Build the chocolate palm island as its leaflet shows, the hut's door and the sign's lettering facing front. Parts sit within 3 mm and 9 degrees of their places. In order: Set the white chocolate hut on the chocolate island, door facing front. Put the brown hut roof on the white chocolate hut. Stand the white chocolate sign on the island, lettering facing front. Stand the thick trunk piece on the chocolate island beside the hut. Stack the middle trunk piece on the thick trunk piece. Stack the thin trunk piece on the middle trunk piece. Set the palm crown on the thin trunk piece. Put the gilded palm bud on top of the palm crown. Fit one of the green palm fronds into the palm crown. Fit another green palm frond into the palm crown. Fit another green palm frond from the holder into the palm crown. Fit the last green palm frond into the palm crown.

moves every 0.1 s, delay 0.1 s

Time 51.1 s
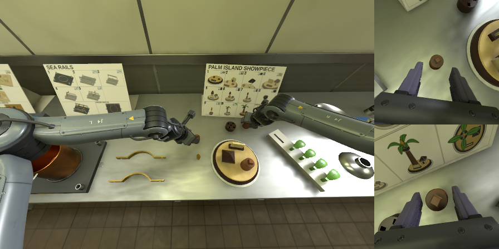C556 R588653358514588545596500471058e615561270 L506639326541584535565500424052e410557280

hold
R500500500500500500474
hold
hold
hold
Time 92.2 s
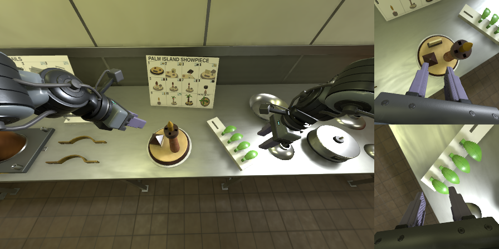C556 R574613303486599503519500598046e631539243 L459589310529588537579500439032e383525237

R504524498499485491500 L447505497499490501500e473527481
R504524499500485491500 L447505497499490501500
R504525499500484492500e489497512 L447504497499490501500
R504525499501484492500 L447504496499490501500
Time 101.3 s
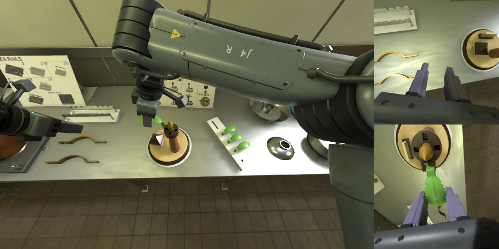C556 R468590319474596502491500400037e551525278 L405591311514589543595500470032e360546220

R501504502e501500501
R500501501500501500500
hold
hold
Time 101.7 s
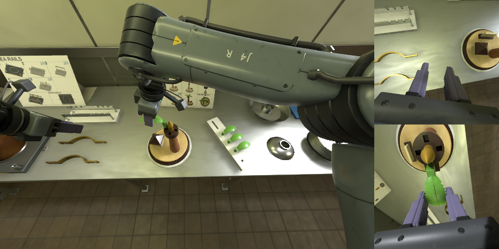C556 R470594316474596505484501401037e553527273 L407593306514589543595500470032e362548215

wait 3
R500501500
R500504500499501500500
R500506500
R500506500
R501506500
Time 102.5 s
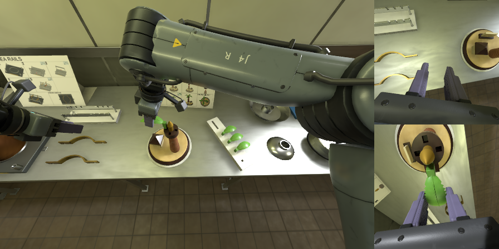C556 R468593320474597504484500401037e551526279 L405591311514589543595500470032e360546220

R501506500
R500505500
R500505500
R500506500
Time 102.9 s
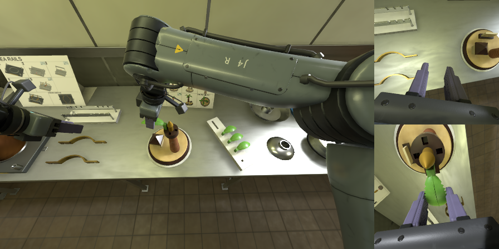C556 R470598316474596504484500401037e553529274 L407593306514589543595500470032e362548215

R500506501
R500504501
R500502500
hold
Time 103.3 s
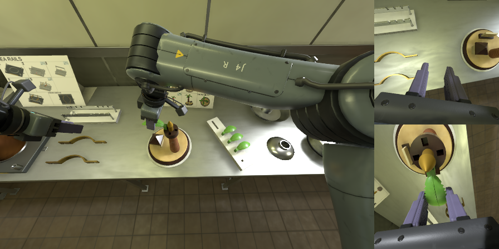C556 R468598321474597504484500401037e552528280 L405591311514589543595500470032e360546220

hold
hold
hold
R500500500500500500512
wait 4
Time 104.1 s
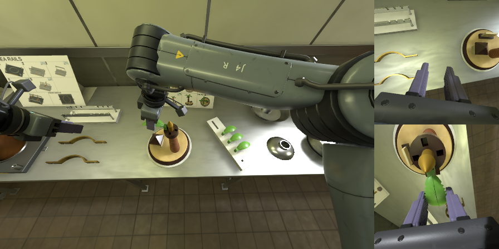C556 R470600316474597504484500401037e553531275 L407593306514589543595500470032e362548215

hold
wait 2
R501491500
R503483500500499500500
R504480499500497500497
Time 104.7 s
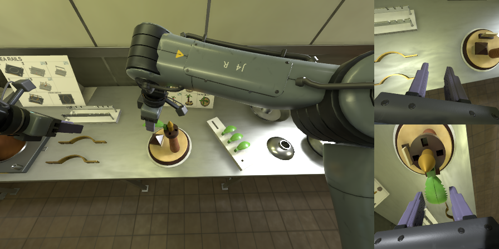C556 R468596320474597504484500401049e552528280 L405591311514589543595500470032e360546220

R504481499500494499500
R505483499500490498500
R507485499500486497500
R510489499499483496500
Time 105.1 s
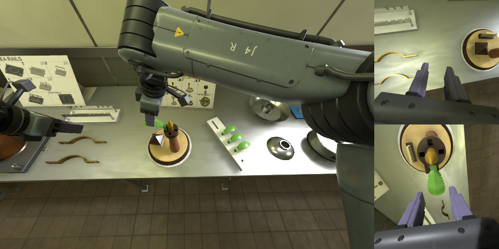C556 R470588320475597502493500400045e551523277 L405591311514589543595500470032e360546220

R512492499500482496500
R514495499501482496500e495487489
R516497500501482496500
R517499500501482496500
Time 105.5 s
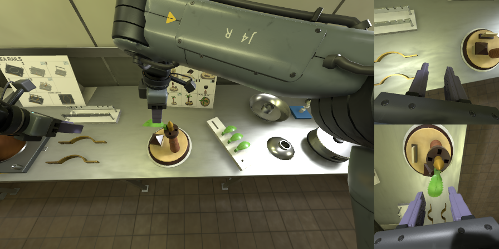C556 R477587315481598496519500402046e549520267 L407593306514589543595500470032e362548215

R518502501501482497500
R519504501501482497500
R521505501501482496500
R521506501502482496500
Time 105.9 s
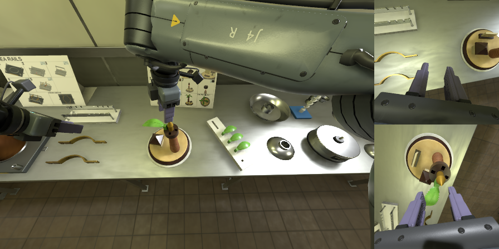C556 R483585320487599493546500411046e548515270 L405591311514589543595500470032e360546220

R521507501502482497500
R523509501502483497500
R523510501503482498500
R523510502503482498500
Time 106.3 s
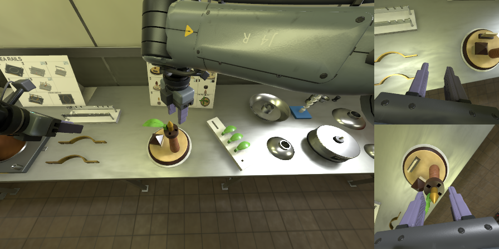C556 R493588321494600494568499427046e552512268 L405591311514589543595500470032e360546220

R523510502503482497500
R522510502503483498500
R522509502503483498500
R523509502503482498500e513492493
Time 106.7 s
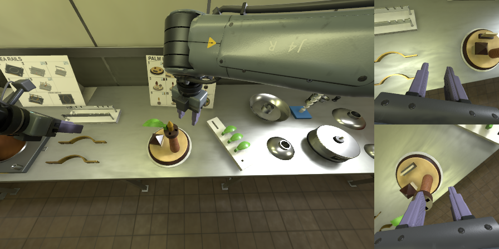C556 R503593321499600497585500448046e558510267 L405591311514589543595500470032e360546220

R522510501503482499500e515493493
R522510502504482499500e520499499
R522510502504482499500e522503502
R522509502504482499500e524505503
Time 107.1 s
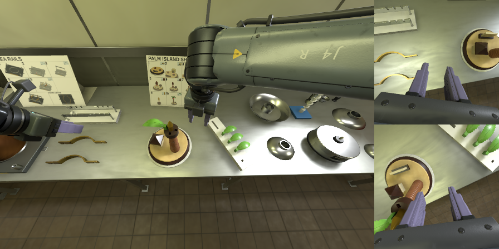C556 R513597322501600503596500474046e565508265 L405591311514589543595500470032e360546220

R522509502504482499500e525505502
R522510502503482500500e527507502
R522510502503482500500e527508502
R521510502504483500500e529510502
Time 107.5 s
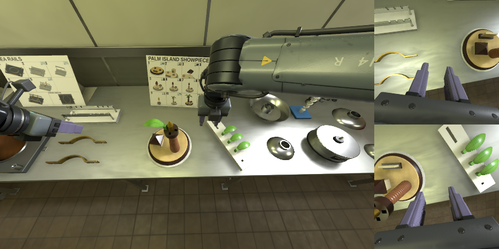C556 R524603318500600508600500501046e578512261 L407593306514589543595500470032e362549215

R521509502504483501500e529510501
R521509502503482501500e531513500
R521510502503482501500e530515499
R521510501504482501500e532517499
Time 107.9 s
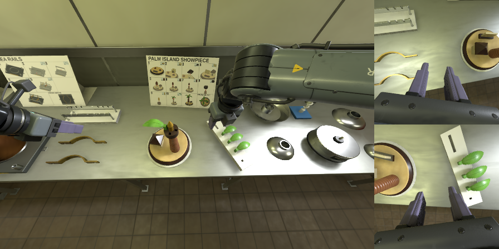C556 R533608319496599513596500528046e591517261 L407593306514589543595500470032e362549215

R521509501504482501500e531515496
R521510502503482502500e529515495
R521510502503482502500e529519495
R521510501503482502500e527517493
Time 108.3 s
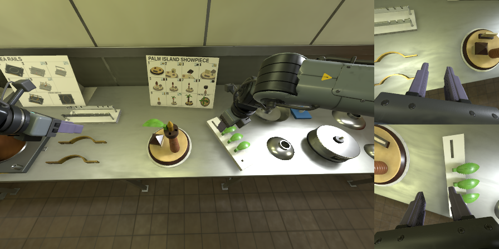C556 R543612320490598517585500553046e604524260 L407593306514589543595500470032e362549215

R521510501503483502500e526518492
R520509501502483503500e526521492
R520510501502482503500e524519491
R520509501502482503500e523520491
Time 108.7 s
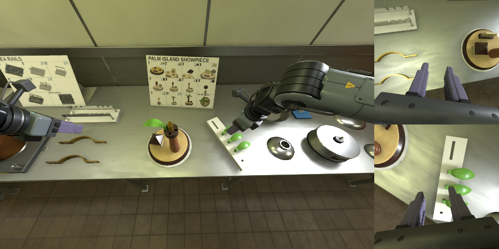C556 R550614325481597517567500574046e615530262 L405591311514589543595500470032e360546220

R521509500502482503500e520520492
R521510500502482503500
R520510500502482503500e514515492
R520510500502482503500e512518495
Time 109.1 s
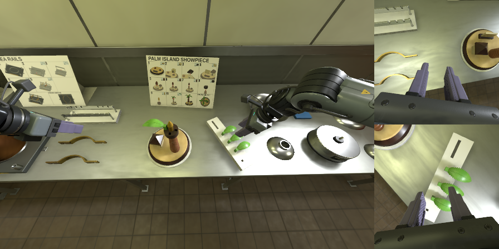C556 R561621321473595513544500590046e625541253 L407593306514589543595500470032e362548215

R519510500501482503500
R517510500501482503500
R516511499501482504500e504511500
R515513498500482504500e503512502
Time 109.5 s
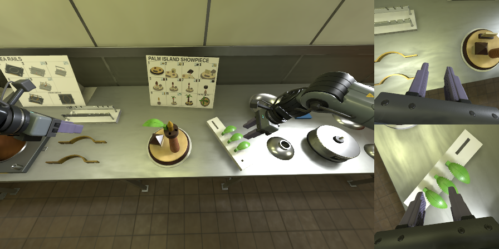C556 R568624321466594508522500598046e629546251 L407593306514589543595500470032e362548215

R514513498500482503500
R512513498500482503500
R510514497499482504500
R507515497499482504500
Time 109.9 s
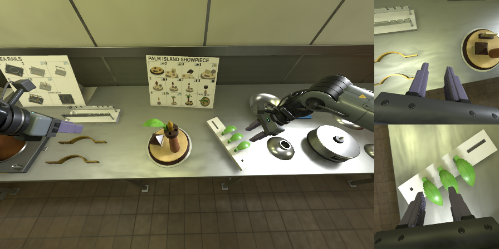C556 R574628325460591496491500600046e628547257 L405591311514589543595500470032e360546220

R505516496499482503500
R502516496499484503500
R500514496499486502500
R499511497500490501500
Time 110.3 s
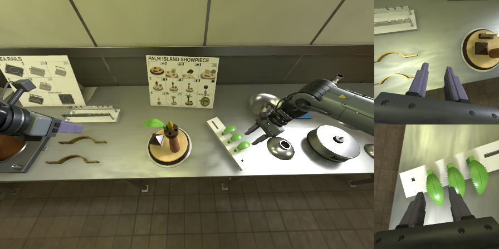C556 R576635323457589484465500594046e623548263 L405591311514589543595500470032e360546220

R498507498500494501500
R499504499500497501500
hold
hold
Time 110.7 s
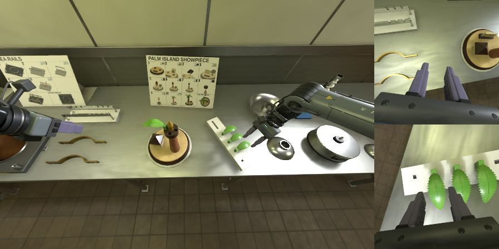C556 R576639322458588479455499589046e621549266 L405591311514589543595500470032e360546220

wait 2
R498506499
R496512497499501500500
R494515496
R494515497
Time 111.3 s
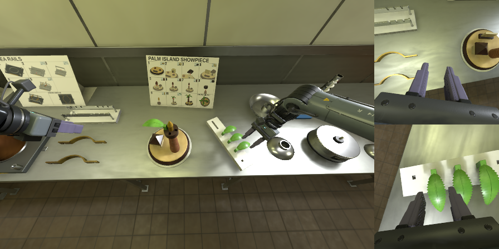C556 R575640322457588479455500589046e621550266 L405591311514589543595500470032e360546220

R495513497
R496509498
R497505499
hold
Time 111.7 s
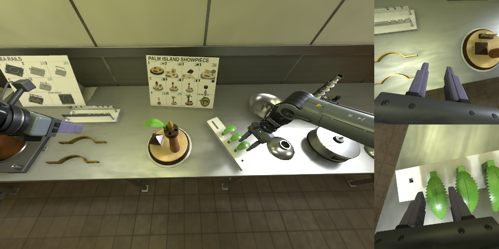C556 R573647320457588478455500589046e621553267 L405591311514589543595500470032e360546220

R500500500
R500500500501500500485
hold
R500500500500500500500
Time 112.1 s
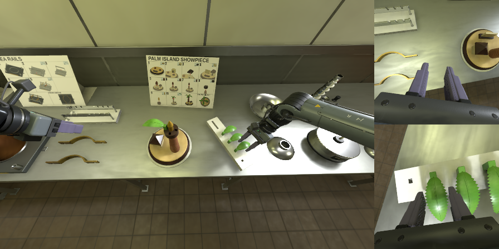C556 R572647320457588479455500589046e621553267 L405591311514589543595500470032e360546220

hold
hold
hold
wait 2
R501494500
